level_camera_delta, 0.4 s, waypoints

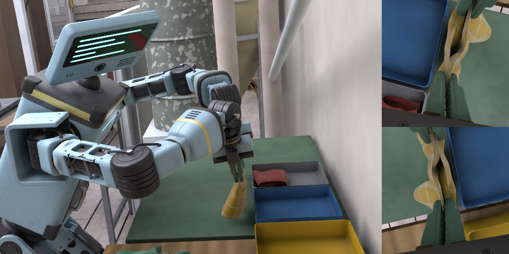R 83 563 1274, 14 97 20, 99 -13 -7, 3. L 96 563 1367, 13 97 -21, -99 14 7, 4. Base. Camera 720, -3 30 95, 100 9 0

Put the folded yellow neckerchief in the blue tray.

R625567504500501493502 L624566504499501482496 B500500500
